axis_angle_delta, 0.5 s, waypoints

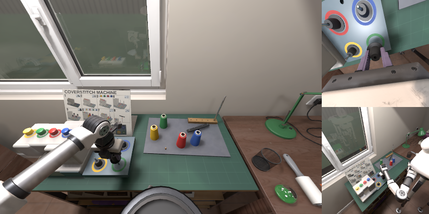R 501 216 124, 0 0 -100, -10 -100 0, 30. Base. Head 0 42. Camera 254 0 659, 74 0 -67, 0 -100 0

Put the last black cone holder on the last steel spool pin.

position: 0.0 0.0 -2.6; rotation: -0.15 0.17 -0.97 0.8; gripper: 2.4
base: 0.0 0.0 0.0
